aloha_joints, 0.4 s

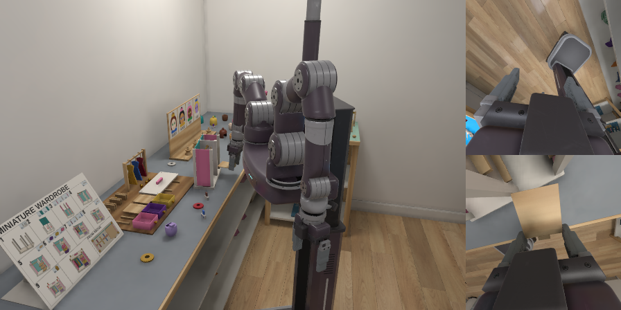R joints 88 57 22 88 33 11 -91, 98 -594 71, 11 -6 -99, -49 -87 0, 73. L joints 95 -3 54 126 1 4 -77, 42 374 206, 0 0 -100, 33 -94 1, 94. Torso joints 843. Base. Camera 388 1180 867, -15 -91 -38, -99 16 -1
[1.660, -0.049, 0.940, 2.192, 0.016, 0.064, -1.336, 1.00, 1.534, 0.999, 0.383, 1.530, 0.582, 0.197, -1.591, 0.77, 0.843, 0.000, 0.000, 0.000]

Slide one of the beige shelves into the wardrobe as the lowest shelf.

[1.660, -0.049, 0.940, 2.193, 0.016, 0.064, -1.336, 1.00, 1.562, 0.991, 0.375, 1.530, 0.541, 0.219, -1.617, 0.67, 0.843, 0.000, 0.000, 0.000]
